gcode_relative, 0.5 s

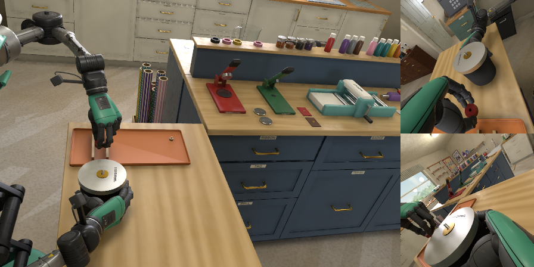R 398 -86 929, -24 94 -26, 97 25 1, 96, tips 15 -13 122, 21 111 122, 4 108 126, -13 107 122, -28 101 103. L 387 75 966, -1 0 -100, -45 90 0, 21, tips 15 -27 124, 24 -62 126, 6 -63 125, -10 -41 60, -21 -40 54. Camera 398 -789 1622, 26 79 -56, 97 -19 17

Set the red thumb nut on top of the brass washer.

T1 G91 G1 X0.0 Y0.0 Z0.0 A0.0 B0.0 C0.0 S92.0
T2 G91 G1 X2.3 Y-25.2 Z35.7 A0.2 B-0.2 C19.6 S6.2
T2 M100 (little) -0.4 -1.0 -0.9
